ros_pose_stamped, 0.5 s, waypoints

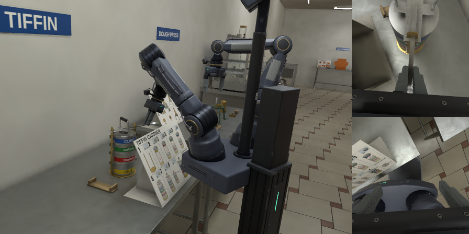R 280 -101 433, 0 0 -100, 0 -100 0, 110. L 453 195 245, 1 43 -90, 100 -1 0, 8. Base. Camera -731 1037 684, 72 -64 -26, -64 -76 7
right_pose: {position: {x: 0.2802, y: -0.1015, z: 0.4330}, orientation: {x: -1.000, y: 0.000, z: 0.001, w: 0.000}}
right_gripper: {position: 0.1100}
left_pose: {position: {x: 0.4527, y: 0.1950, z: 0.2447}, orientation: {x: -0.694, y: -0.686, z: -0.157, w: 0.154}}
left_gripper: {position: 0.0080}
base: {forward: 0.0000, left: 0.0000, turn_left: 0.000}

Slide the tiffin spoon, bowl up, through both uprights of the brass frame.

right_pose: {position: {x: 0.2804, y: -0.1016, z: 0.4330}, orientation: {x: -1.000, y: 0.000, z: 0.000, w: 0.000}}
left_pose: {position: {x: 0.4531, y: 0.2451, z: 0.2451}, orientation: {x: -0.689, y: -0.689, z: -0.155, w: 0.159}}
left_gripper: {position: 0.0000}
base: {forward: 0.0006, left: 0.0002, turn_left: 0.000}
